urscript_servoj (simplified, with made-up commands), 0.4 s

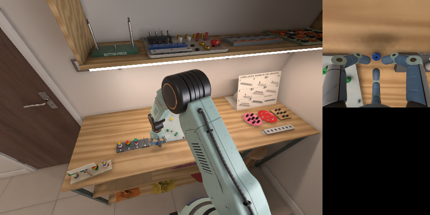R joints -18 46 105 -2 25 -42, 458 157 29, 0 0 -100, 46 89 0, 29, tips 0 -23 133, 19 11 132, -19 11 132. Torso joints 320. Base. Camera 48 197 774, 70 -11 -71, -16 -99 0
servoj([-0.3200, 0.8074, 1.8336, -0.0420, 0.4328, -0.7344])
rq_move(204)
set_thumb([0.000, -0.023, 0.133])
set_index([0.019, 0.011, 0.132])
set_middle([-0.019, 0.011, 0.132])
set_torso([0.320])
set_base([0.000, 0.000, 0.0000])

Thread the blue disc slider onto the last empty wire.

servoj([-0.3193, 0.8640, 1.8172, -0.0459, 0.3919, -0.7305])
